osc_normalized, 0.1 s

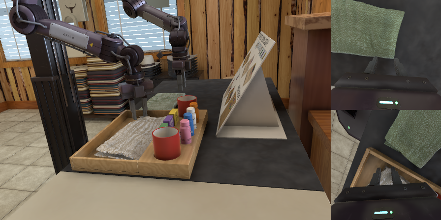R 353 -178 31, 0 0 -100, 81 58 0, 28. L 444 124 53, 0 0 -100, 0 100 0, 47. Base. Camera 696 -986 341, -28 90 -33, 96 26 -9

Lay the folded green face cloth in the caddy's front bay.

[0.000, 0.000, 0.031, 0.000, 0.000, 0.000, 0.49, 0.000, 0.000, 0.000, 0.000, 0.000, 0.000, 0.14, 0.000, 0.000, 0.000]
